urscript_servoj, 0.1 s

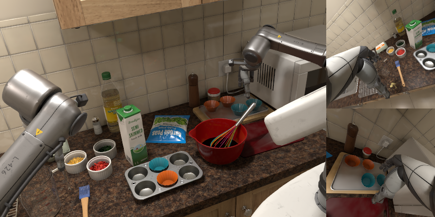R joints 74 74 -56 79 -116 82 -124, 716 -437 159, 0 1 -100, 82 -57 -1, 93, tips 10 -4 134, 26 105 136, 7 105 136, -11 43 71. L joints 64 85 -23 128 86 -96 58, 543 340 311, 0 0 -100, -100 0 0, 104, tips 9 10 133, 25 -112 135, 7 -113 135, -11 -113 131. Torso joints 685. Base. Camera -110 371 735, 78 -39 -49, -50 -86 -10
servoj([1.2984, 1.2884, -0.9789, 1.3841, -2.0315, 1.4259, -2.1556]) # right
rq_move(27) # right
set_thumb([0.010, -0.004, 0.134]) # right
set_index([0.026, 0.105, 0.136]) # right
set_middle([0.007, 0.105, 0.136]) # right
set_ring([-0.011, 0.043, 0.071]) # right
servoj([1.1166, 1.4816, -0.3989, 2.2311, 1.5027, -1.6701, 1.0053]) # left
rq_move(0) # left
set_thumb([0.009, 0.010, 0.133]) # left
set_index([0.025, -0.112, 0.135]) # left
set_middle([0.007, -0.113, 0.135]) # left
set_ring([-0.011, -0.113, 0.131]) # left
set_torso([0.685])
set_base([0.000, 0.000, 0.0000])

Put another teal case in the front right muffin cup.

servoj([1.2819, 1.2638, -1.0032, 1.2571, -2.0870, 1.4139, -2.1134]) # right
set_thumb([0.009, -0.004, 0.134]) # right
set_middle([0.007, 0.106, 0.136]) # right
servoj([1.1172, 1.4809, -0.3996, 2.2303, 1.5027, -1.6709, 1.0049]) # left
set_base([0.000, 0.000, 0.0002])
